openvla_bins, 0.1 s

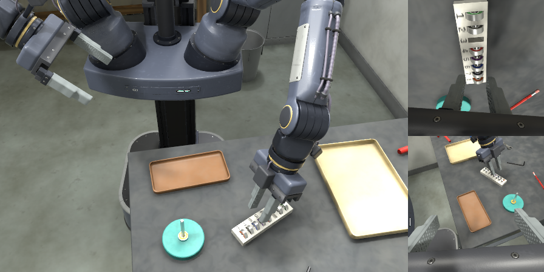R -204 -111 679, 76 51 41, -13 73 -67, 110. L 117 155 762, -28 82 50, 46 57 -68, 31. Camera 730, 1 -68 -74

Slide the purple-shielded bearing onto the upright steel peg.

128 128 128 128 128 128 255 130 130 129 133 120 126 71
